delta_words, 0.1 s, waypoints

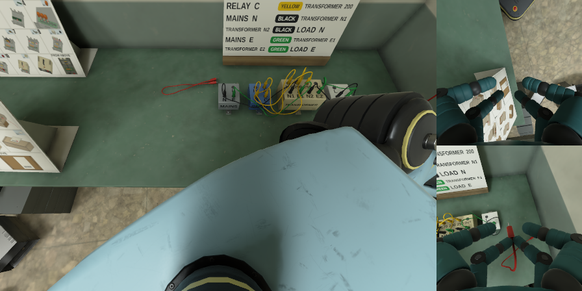R 561 243 361, 20 79 57, 97 -9 -22, 32, tips 19 -24 109, 19 24 109, -19 14 131, -19 -2 126. L -503 268 93, 0 100 0, -23 0 -97, 32, tips 19 24 109, 19 -24 109, -19 -17 131, -19 17 131. Base. Head -34 68. Camera 594, 0 93 38, 100 0 0

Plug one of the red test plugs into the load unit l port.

R left 30 down 50 away 20 tipnear 15 ccw 9 tipleft 1 open 1t500501500i500500500m500485493r500514491 L right 0 tipaway 0 close 1t500500500i500500500m500501500r500499500 B500500500 E504500
